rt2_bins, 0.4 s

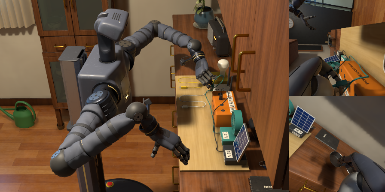R 369 -440 1129, 0 0 -100, 100 0 0, 96, tips 15 -12 123, 21 106 124, 4 106 125, -13 107 122, -28 104 102. L 501 185 1032, 67 -24 -70, 24 96 -10, 3, tips 15 -33 124, 16 -58 125, 7 -45 63, -10 -43 56, -22 -42 51. Base. Camera 501 -1517 2130, -16 81 -56, 99 16 -4

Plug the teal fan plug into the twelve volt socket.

0 128 128 128 128 128 128 0 128 128 128 128 128 128 128 128 128 128 128 128 128 128 128 153 139 125 125 97 123 255 128 128 128 128 128 128 128 128 128 128 128 128 128 128 128 128 128 128
